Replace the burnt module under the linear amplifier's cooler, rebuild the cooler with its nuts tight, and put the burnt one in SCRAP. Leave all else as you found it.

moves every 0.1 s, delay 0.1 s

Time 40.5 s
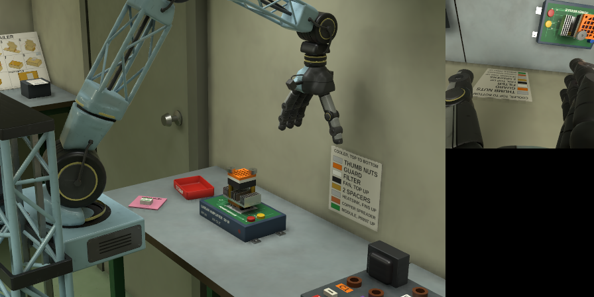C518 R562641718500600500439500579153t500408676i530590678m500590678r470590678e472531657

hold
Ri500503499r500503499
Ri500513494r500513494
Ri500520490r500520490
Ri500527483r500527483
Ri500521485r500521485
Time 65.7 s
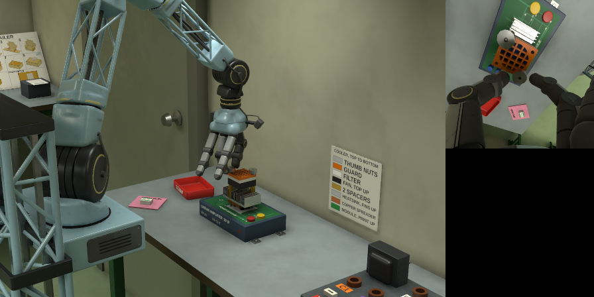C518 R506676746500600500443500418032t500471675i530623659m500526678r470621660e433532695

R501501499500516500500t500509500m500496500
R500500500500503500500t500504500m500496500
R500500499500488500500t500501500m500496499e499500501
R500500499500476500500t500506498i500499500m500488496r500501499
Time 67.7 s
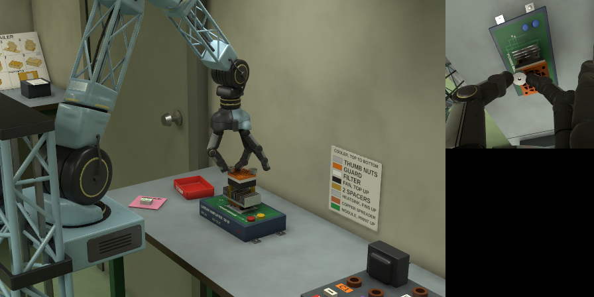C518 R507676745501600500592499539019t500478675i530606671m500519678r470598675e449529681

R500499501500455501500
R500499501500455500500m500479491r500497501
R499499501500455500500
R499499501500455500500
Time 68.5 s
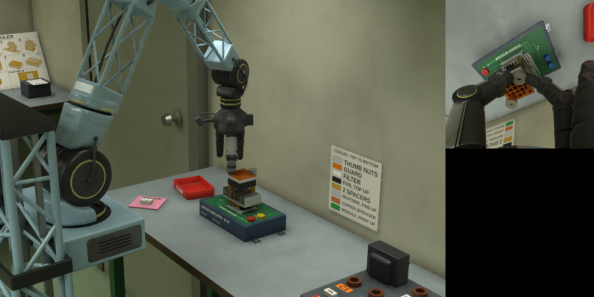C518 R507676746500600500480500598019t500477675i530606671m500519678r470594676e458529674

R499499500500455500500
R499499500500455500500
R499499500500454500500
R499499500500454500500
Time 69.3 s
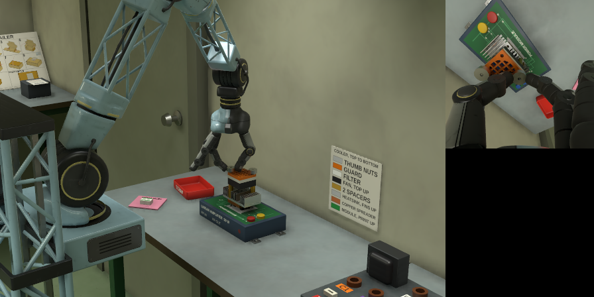C518 R507676746500600500400500496019t500477676i530606671m500519678r470594676e469532665

R500499499500453500500t500510496m500484494
R500499500500454500500t500504499i500501500m500495498
R500499500500454500500t500499500m500501500
R500499500500467500500
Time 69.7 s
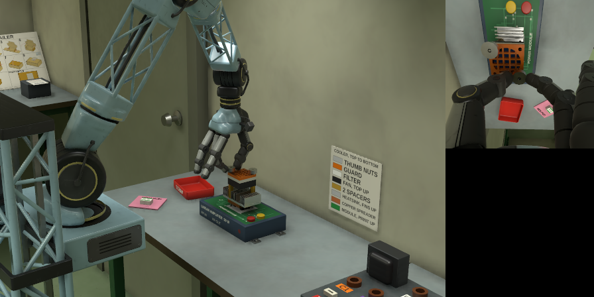C518 R507676745500600500427500432021t500476676i530606671m500521678r470594676e476534660

Rt500499500i500500501
R500500500500498500500t500499500i500500501m500500499
Rt500497500i500499501m500502500
R500500499t500494500i500507495m500505500r500510495
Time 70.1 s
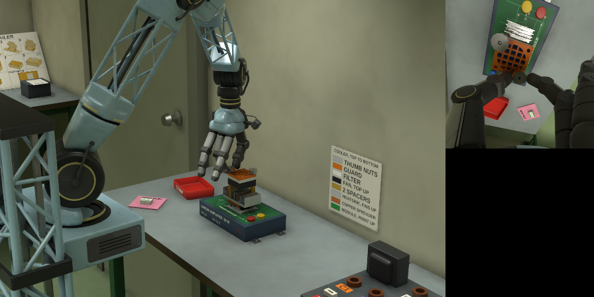C518 R507676745500600500436500423025t500475676i530605672m500522678r470594676e477535659

Rt500495500i500511492m500506500r500519489
Rt500498500i500514490m500504500r500520488
R500500500500503500500i500511492m500501500r500518488
R500500500500513500500i500509493r500512491
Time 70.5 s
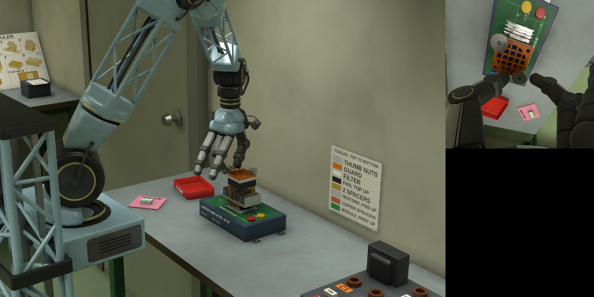C518 R507676745500600500434500425034t500470676i530619662m500527678r470616664e477535659

R500499500500524500500r500508494
R500499500500536500500i500503497
R500500500501544500500r500502498
R500500501501546500500
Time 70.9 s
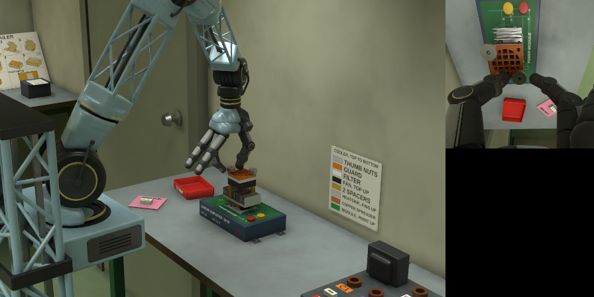C518 R507676745500600500406500466033t500471676i530624658m500527678r470624658e472532663

R499500500500546500500r500501499
R500500500500546500500r500504496
R500500500500545500500
R500499500500545501500
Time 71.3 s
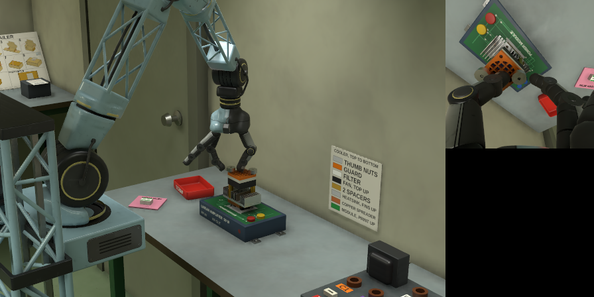C518 R507676745500600500406500535033t500471676i530625657m500527678r470622659e466531667

R500500500500545501500
R500500500500545500500
R500500500500545500500
R500499500500545500500
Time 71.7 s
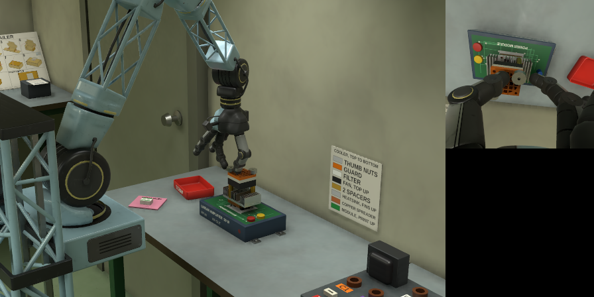C518 R507676746500600500443500582033t500471676i530625657m500527678r470622660e462530670

R501500500500546500500
R500500500500546500500
R500500500500545500500
R500500500500545500500
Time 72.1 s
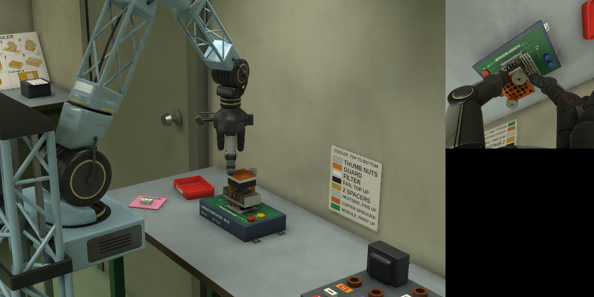C518 R507676746500600500509500600033t500471676i530625657m500527678r470622660e457529674

R500500500500545500500
R500500500500545500500
R500500500500545500500
R500500500500545500500
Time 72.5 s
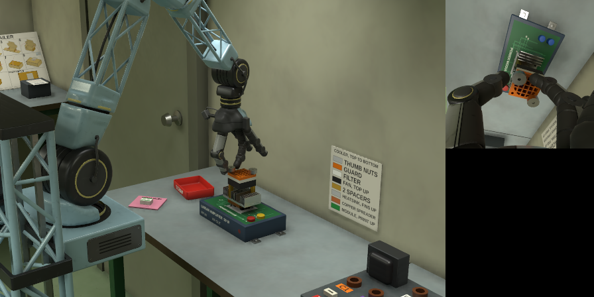C518 R507676746500600500577500564033t500471676i530625657m500527678r470622660e451529679

R500500499500545500500
R500500499500545500500
R500500500500545500500
R500500500500545500500
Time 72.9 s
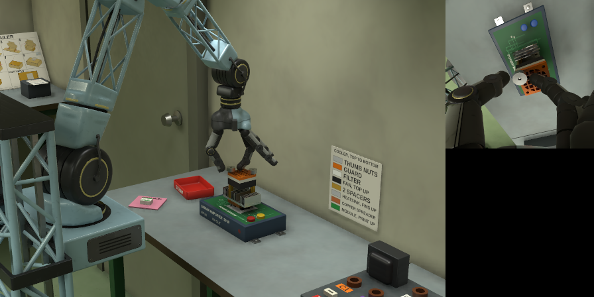C518 R507676746500600500600500501033t500471676i530625657m500527678r470622660e447529683

R500500500500546500500
R500500499500546500500
R500500500500545500500
R500500500500545500500
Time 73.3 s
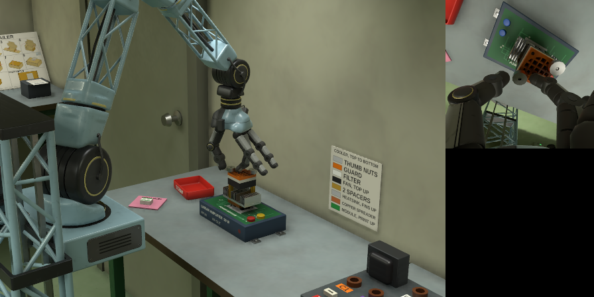C518 R507676745500600500582500443033t500471676i530625657m500527678r470622660e444530686

R500500500500545500500
R499500499500545500500e486503512
R499500500500545500500
R500500500500545500500
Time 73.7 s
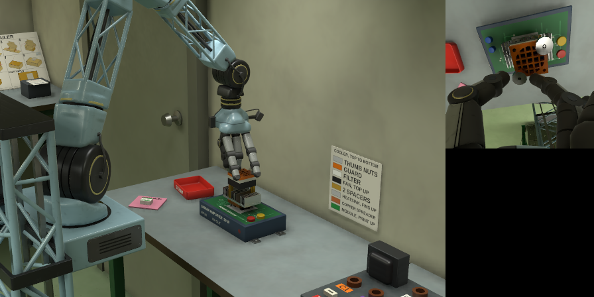C518 R506676746500600500518500402033t500471676i530625657m500527678r470622660e437531691

R501500500500545500500
R500500500500546500500
R499500500500547500500t500501500m500499500r500503497
R499501500499541500500t500505500m500496500
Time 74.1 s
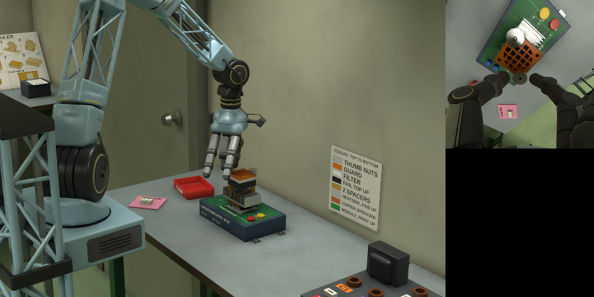C518 R506676746500600501450501413033t500471676i530625657m500527678r470622660e431533697

R500501499499531500500m500492500e487507514
R501501500500518500500t500505500m500495500
Rt500505500m500495500
R500500499500491500500t500505500m500499500
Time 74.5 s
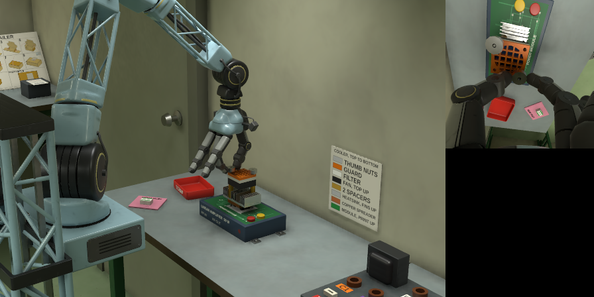C518 R507676746500600500426500433022t500476676i530625657m500521678r470621660e428535700

R500500499500478500500t500505498i500499501m500492497r500503497
R500500499500467500500t500511495i500493506m500481492r500499500
R500500500500458500500t500518492m500472487r500496503
R500499500500453500500i500492506r500494505
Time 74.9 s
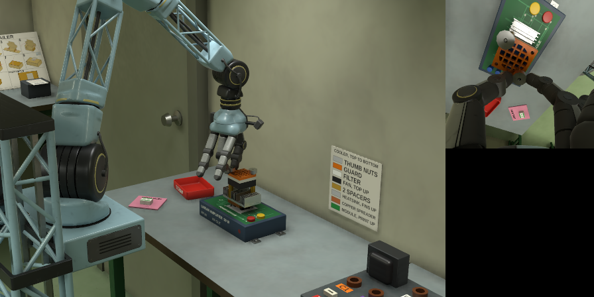C518 R507677746500600500465500407019t500478675i530620661m500519677r470616665e432533696

R500499500500453500500t500518493i500492506m500472488r500495503
R500499500500453500500i500492506r500497502
R500498500500453500500i500492505r500497502
R501499500501453500500i500492505r500493504
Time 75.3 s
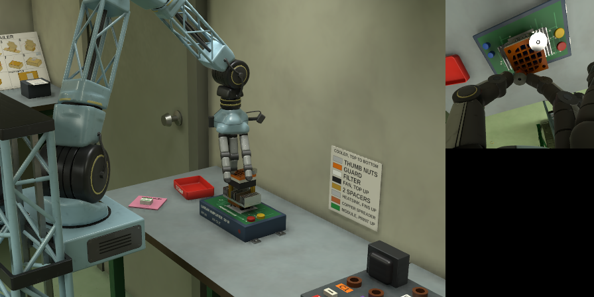C518 R507677745500600499527499404018t500478675i530612667m500519677r470610668e436531693

R501499500501454500500i500492505r500494504
R500498500500454500500i500492505r500495503
R500499501500455500500i500492504r500496502
R500499501501455500500r500498501
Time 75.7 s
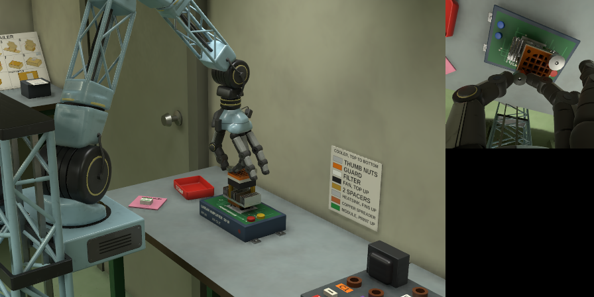C518 R507677745500600499583499444018t500478675i530602673m500519678r470604672e442530688

R500498501501455500500i500496502m500472487r500498501
R500499501500455500500i500496501r500497501
R500499501500455500500
R500498501500455500500
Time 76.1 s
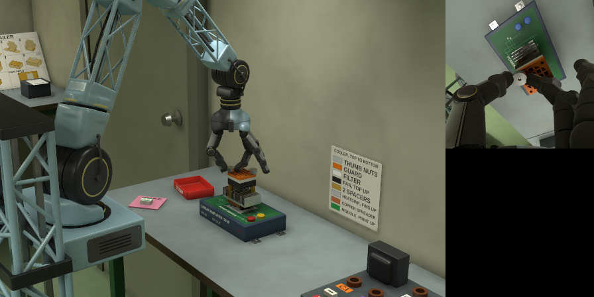C518 R507677745500600500598500518018t500478675i530594676m500519677r470599674e447529683

R500499501500455500500r500496501
R499499501500455500500
R499498501500455500500
R499499501500455500500
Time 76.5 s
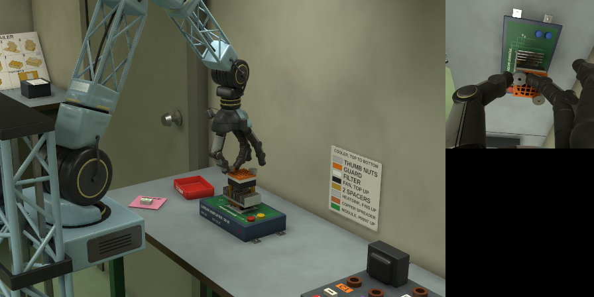C518 R507677745501600500571500571018t500478675i530594676m500519678r470595676e450529680

R499499501500455501500
R499499501500455501500
R499499501500455500500
R498498501500455500500
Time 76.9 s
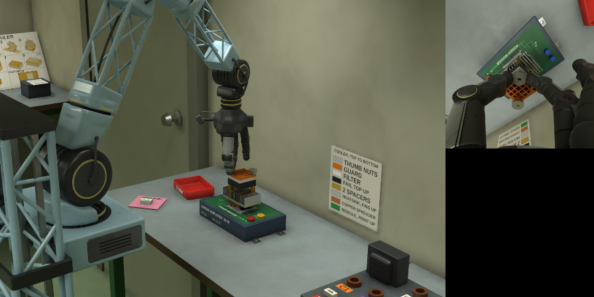C518 R507677746500600500501500600018t500478675i530594676m500519677r470595676e456529675

R498499501500455500500
R499499500500455500500
R499499500500455500500
R499499500500455500500
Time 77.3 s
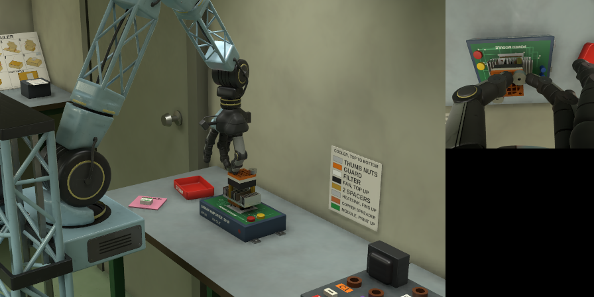C518 R507677746500600500437500578018t500478676i530594676m500519677r470595676e461530671

R499499500500455500500
R499499500499454500500
R499499499499454500500
R499499499500453500500
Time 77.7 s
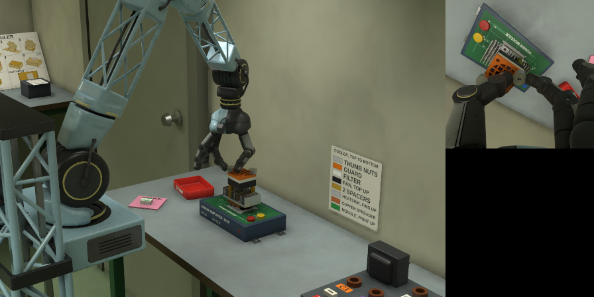C518 R507677746500600500404500528018t500478676i530594676m500519677r470595676e465531668

R499499499500453500500
R499499499500453500500e510502491
R500499499500453500500
R500499499500453500500
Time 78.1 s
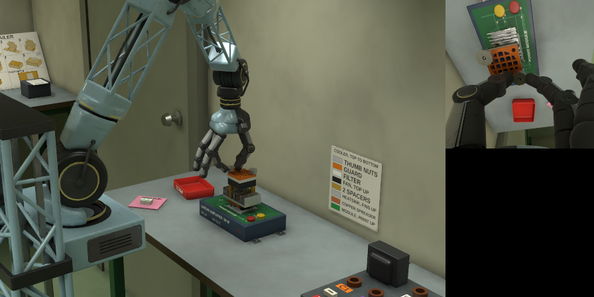C518 R506677745500600500414500450018t500478676i530594676m500519677r470595676e472533663

R500499499500459500500
R500499500500471500500
R500499500500480500500
R500499500501483500500
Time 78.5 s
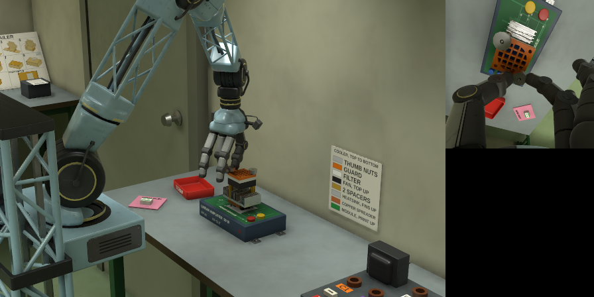C518 R507677745500600499447499415018t500478676i530594676m500519677r470595676e477535660

R500499500501484500500
R500499500500484500500e514507490
R499500500500484500500e526514482
R501498499500490500500e524512483
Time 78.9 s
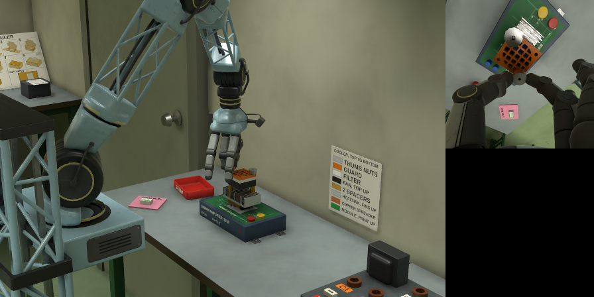C518 R506676745500600500470500405018t500478675i530594676m500519677r470595676e484538655

R500496500e513507489
R499497501e505502495
hold
hold
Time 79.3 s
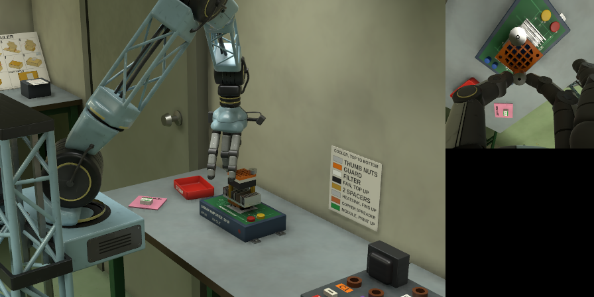C518 R506675745500600500473500404018t500478675i530594676m500519677r470595676e487540652

hold
R500494500e500500496
R500487500e501500491
R500481499e502500487
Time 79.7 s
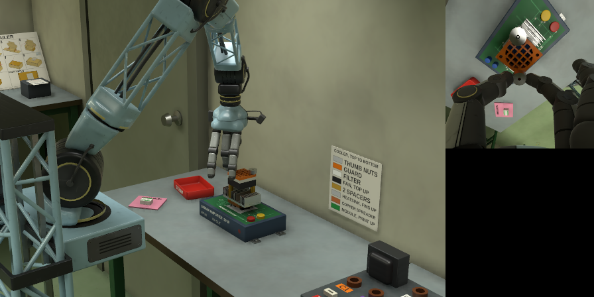C518 R507673745500600500472500404018t500478675i530594676m500519677r470595676e487540650

R499480499e504501485
R497487497500501500500e504501488
R494497495500503500500e504502491
R489510492500505500500e510507491
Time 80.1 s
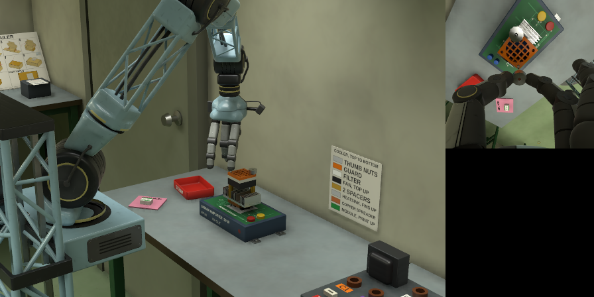C518 R506667744500600500471500404018t500478675i530594676m500519677r470595676e488540646

R485521489500507500500e510507494
R480531484500509500500e503502501
R475537482500511500500e497498507
R472541479500512500500e495497512
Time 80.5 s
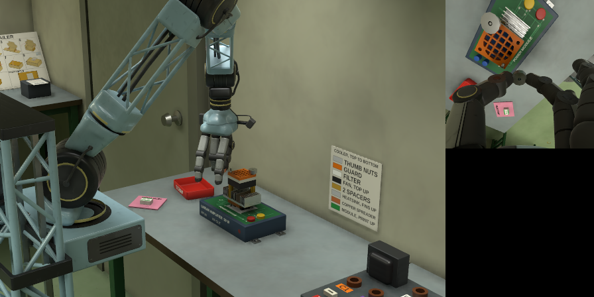C518 R497680738500600500458500409018t500478675i530594676m500519677r470595676e491541645

R472543478500512501500e495498515
R472543478500512501500e496500519
R472541479500512500500e495500523
R476535482500510500500e491498526
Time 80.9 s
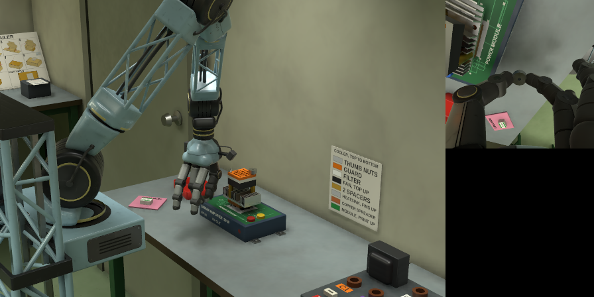C518 R484699728500600500442500419018t500478675i530594676m500519677r470595676e489541653

R480529485500508500500
R486520489500506500500
R491513492500504500500
R496506496
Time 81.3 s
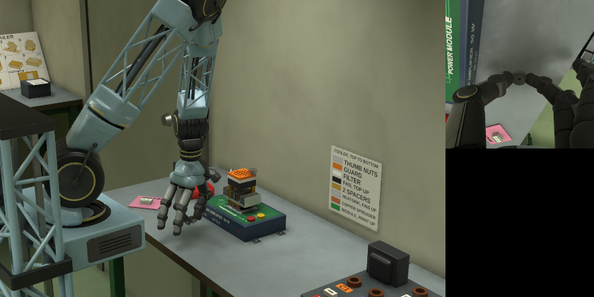C518 R478709723500600500434501425018t500478675i530594676m500519677r470595676e486541662

hold
hold
R500505500
R500511500
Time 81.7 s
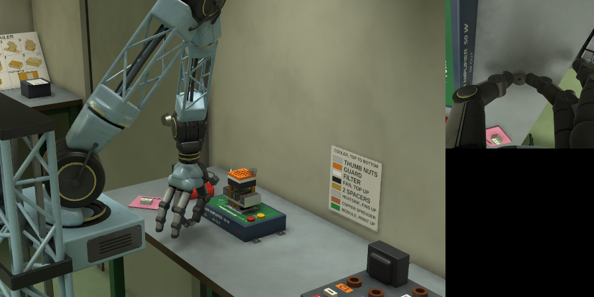C518 R478709723500600500434501425018t500478675i530594676m500519677r470595676e486541662

R500513500
R500513500t500514495m500479492r500499501
R499510500t500505499m500493498r500500501
R500507500500501500500t500499500m500501500r500500499
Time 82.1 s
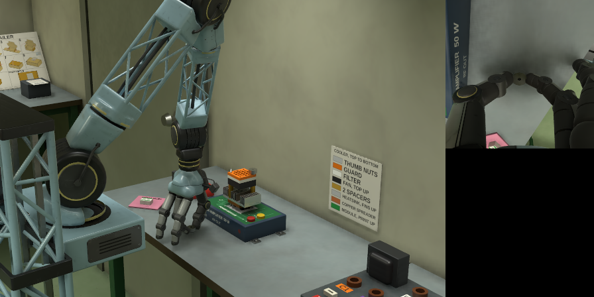C518 R477716723500600500434500425019t500477676i530594676m500519678r470595676e488545668

R500503500r500500499
hold
Rt500499500m500500499r500501500
Rt500497500i500504498m500503500r500504499
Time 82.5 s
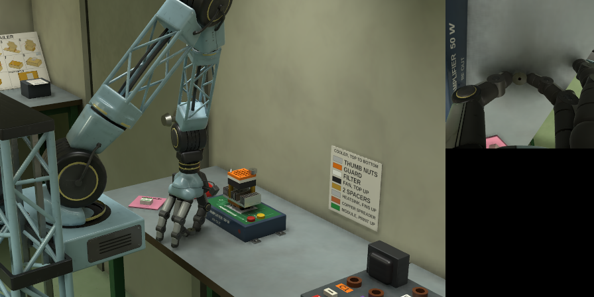C518 R477717723500600500433500426022t500476676i530594676m500521678r470595675e488545669

Rt500493500i500512494m500507500r500511495
Rt500492500i500516491r500516491
Rt500495500i500520488m500504500r500516490
Rt500499500r500515490
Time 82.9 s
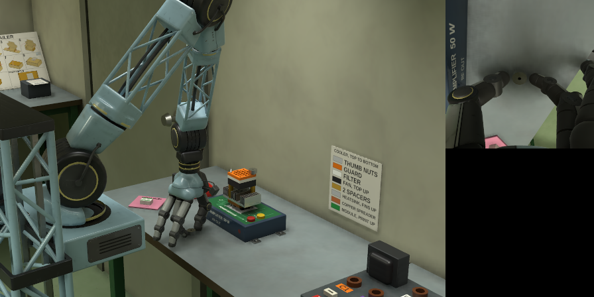C518 R477717723500600500433500426035t500470676i530607669m500527678r470608669e488545669

R500499500t500499500i500510494m500502500r500511492
R500494500i500508494r500509493
R500487500
R500479500i500503497
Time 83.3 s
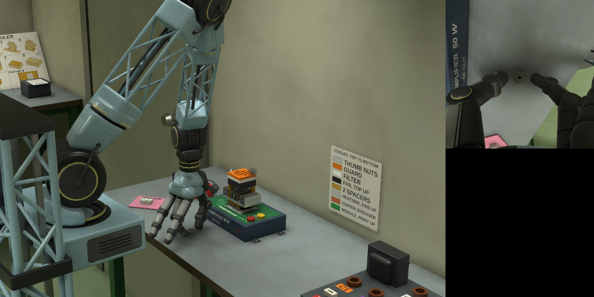C518 R478715723500600500433500426038t500468676i530622659m500529678r470622659e488545668

R500471499i500502498
R500460499r500501499
R500450499
R501445500500504500500
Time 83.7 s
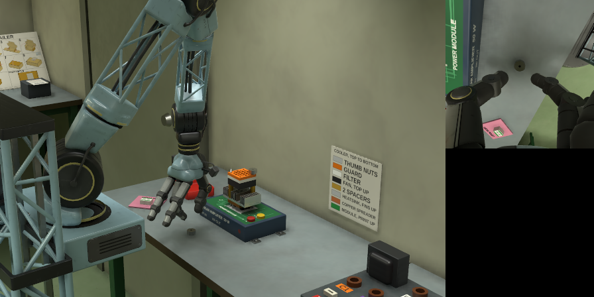C518 R478700723501600500433501426038t500468676i530624657m500529678r470624657e482538657

R503444501499509500500
R506451503499522501500
R509462505500535501500
R512477506500543501500
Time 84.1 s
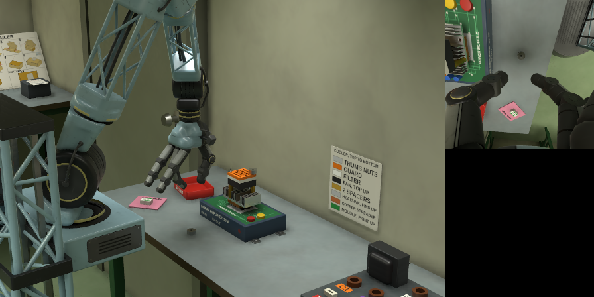C518 R479677724500600500417500444038t500468676i530624657m500530678r470625657e466527644

R513489506500548501500
R513496506501549500500
R513498505500548500500
R512497505500547500500
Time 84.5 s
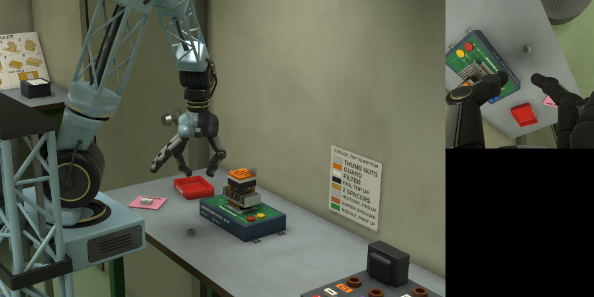C518 R485672726500600500402500521038t500468676i530624657m500530678r470625657e456523648

R513498505500546500500
R512499505500546500500
R511499505500545499500
R511499505500545499500
